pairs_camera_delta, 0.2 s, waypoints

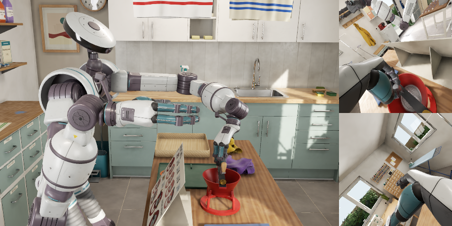R 25 -14 907, 87 -6 50, 50 20 -84, 119, tips 21 -14 152, 30 130 154, 6 130 155. L 238 218 1491, 2 97 23, 52 -20 83, 12, tips 21 -40 153, 34 -72 155, 10 -73 154. Base. Camera 1612, 1 -97 -26

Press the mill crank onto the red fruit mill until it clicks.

R: position x=+0 y=+0 z=+0 thumb thumb_x=+0 thumb_y=+0 thumb_z=+0 | L: position x=-1 y=+4 z=+1 rotation rx=-0.1 ry=+0.0 rz=+0.0 grip=-12 thumb thumb_x=+5 thumb_y=-36 thumb_z=-15 index index_x=-4 index_y=+18 index_z=-7 middle middle_x=-2 middle_y=+16 middle_z=-8 | base forward=+0 left=+0 turn_left=+0.0
